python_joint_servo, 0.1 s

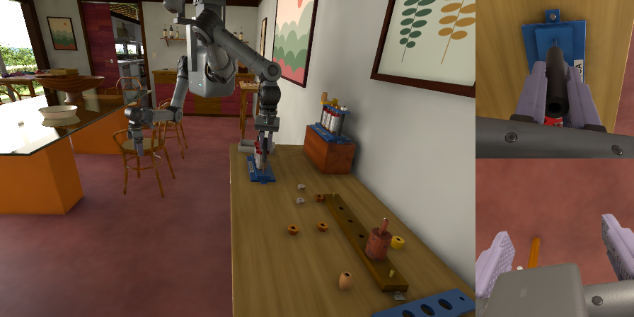R joints 21 -10 -40 84 21 -108 21, 461 42 783, 0 0 -100, 0 -100 0, 94. L joints 132 36 90 113 53 20 -21, 73 667 954, 0 0 -100, 71 -71 0, 21. Torso joints 375. Base. Camera 679 1395 1303, -50 -77 -40, -85 53 4
right.servo_j([0.367, -0.170, -0.692, 1.472, 0.361, -1.880, 0.358])
right.gripper.move(0.094)
left.servo_j([2.297, 0.631, 1.572, 1.973, 0.921, 0.348, -0.365])
left.gripper.move(0.021)
torso.move(0.375)
base.move(0.000, 0.000, 0.000)

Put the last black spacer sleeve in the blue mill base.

left.servo_j([2.258, 0.684, 1.651, 1.958, 0.880, 0.282, -0.367])
left.gripper.move(0.010)
